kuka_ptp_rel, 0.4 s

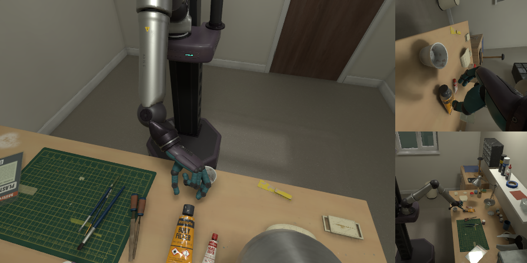R joints -12 60 -3 85 -78 -36 -8, 671 217 94, 64 6 -76, -9 100 0, 47, tips 15 16 124, 23 78 125, 6 78 125, -10 40 66, -21 39 60. Torso joints 706. Camera 928 297 632, -66 -14 -73, -23 97 1

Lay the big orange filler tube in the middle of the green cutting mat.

PTP_REL {A1 0.03, A2 1.64, A3 0.25, A4 -1.28, A5 0.95, A6 0.12, A7 -0.75}
